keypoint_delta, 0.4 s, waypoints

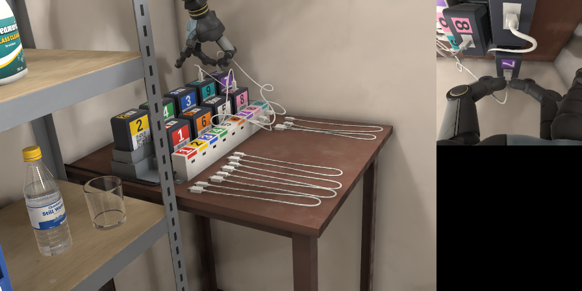R -32 307 1437, 19 92 33, -85 -1 53, 5, tips 0 -17 158, 30 127 155, 0 11 160, -30 126 156. Base. Camera 484, -3 37 93, 100 9 0

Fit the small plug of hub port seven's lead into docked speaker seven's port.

R500500499504500498497500503t500498500i500500500m500502500r500500501 B500500500
